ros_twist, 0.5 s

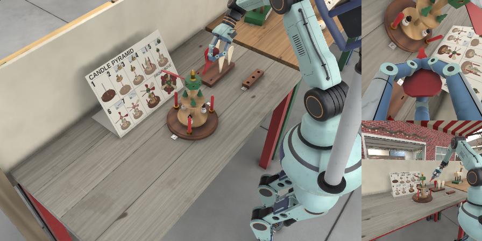R 448 -222 216, 23 69 -69, 96 -7 26, 0, tips 0 -7 145, 6 2 145, -8 6 147. Base. Camera 165 963 1149, 23 -63 -74, -94 -33 -1

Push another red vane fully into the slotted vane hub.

twist: {linear: {x: -0.061, y: 0.090, z: 0.038}, angular: {x: 0.56, y: 0.00, z: -0.41}}
gripper: {position: 0.024}
thumb: {thumb_x: 0.000, thumb_y: 0.000, thumb_z: 0.000}
index: {index_x: 0.000, index_y: 0.000, index_z: 0.000}
middle: {middle_x: 0.000, middle_y: 0.000, middle_z: 0.000}
cmd_vel: {linear: {x: 0.000, y: 0.000}, angular: {z: 0.000}}
